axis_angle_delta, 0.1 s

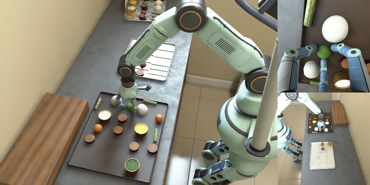R 480 141 21, -1 0 -100, 6 100 -1, 42, tips 0 -29 146, 25 14 147, -25 14 146. Base. Camera 55 933 1067, 29 -62 -73, -91 -42 -1

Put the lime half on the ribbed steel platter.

position: 0.0 0.0 0.0; gripper: 4.0; thumb: 0.0 0.2 0.0; index: -0.2 -0.1 0.0; middle: 0.2 -0.1 0.0
base: 0.0 0.0 0.0
